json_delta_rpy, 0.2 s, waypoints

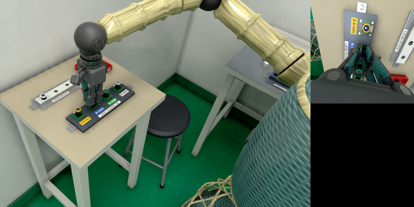R 692 203 855, 0 0 -100, 99 -16 0, 13. Base. Camera 230 625 1480, 33 -63 -71, -80 -59 15

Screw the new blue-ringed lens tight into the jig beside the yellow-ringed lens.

{"arm": {"position": {"x": 0.3, "y": -0.3, "z": -2.0}, "rotation": {"roll": 0.0, "pitch": 0.0, "yaw": -26.5}, "grip": 0.08}, "base": {"forward": 0.2, "left": 0.0, "turn_left": 0.0}}
